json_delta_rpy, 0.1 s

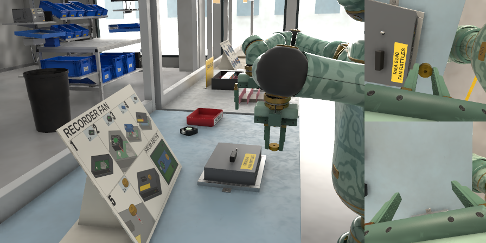R 378 -278 1005, -1 0 -100, -99 16 1, 110. L 336 36 980, -1 -12 -99, -98 18 -2, 27. Camera 449 990 1350, 14 -94 -30, -99 -14 -3

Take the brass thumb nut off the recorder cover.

{"left": {"position": {"x": -4.7, "y": 2.6, "z": -18.9}, "rotation": {"roll": 1.5, "pitch": -0.2, "yaw": 0.0}, "grip": 0.17}}
